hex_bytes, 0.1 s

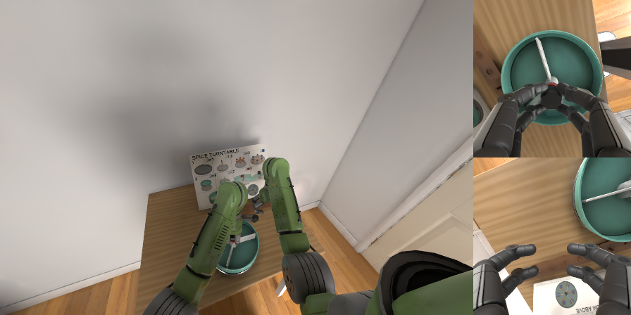R 139 628 419, 0 100 0, -100 0 -4, 42, tips 19 -29 130, 18 29 131, -18 29 131, -18 -29 131. L -14 634 306, 0 100 0, -3 0 -100, 12, tips 19 14 146, 18 -14 145, -18 -15 146, -18 15 146. Base. Camera 746, 0 61 79, 100 0 0

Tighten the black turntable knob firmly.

800800800800800800A9F800800800800800800800800800800800800800800800800800800FFF800800800800800800800800800800800800800800800
